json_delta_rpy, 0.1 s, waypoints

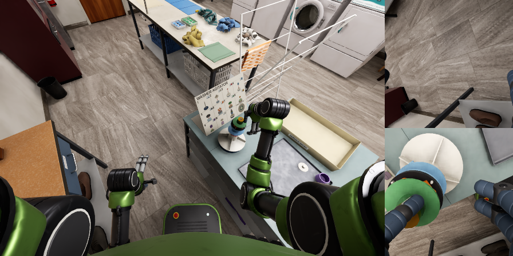R 516 -307 273, 0 0 -100, -99 -15 0, 55, tips 0 -36 146, 12 35 146, -12 36 146. L 316 224 193, 64 -1 -77, -77 1 -64, 126, tips 0 75 145, 12 -74 147, -12 -74 147. Base. Camera 102 -4 915, 54 -1 -84, -3 -100 0

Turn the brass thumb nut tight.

{"right": {"position": {"x": -8.3, "y": 13.3, "z": -0.5}, "rotation": {"roll": -0.1, "pitch": 0.3, "yaw": 1.3}, "grip": 0.41, "thumb": {"thumb_x": 0.0, "thumb_y": 2.5, "thumb_z": 0.0}, "index": {"index_x": 0.0, "index_y": -0.5, "index_z": 0.0}, "middle": {"middle_x": 0.0, "middle_y": 0.1, "middle_z": -0.1}}, "left": {"position": {"x": 0.3, "y": 0.9, "z": -0.4}, "rotation": {"roll": 0.1, "pitch": -0.2, "yaw": 0.0}}, "base": {"forward": 0.6, "left": 0.4, "turn_left": 0.0}}
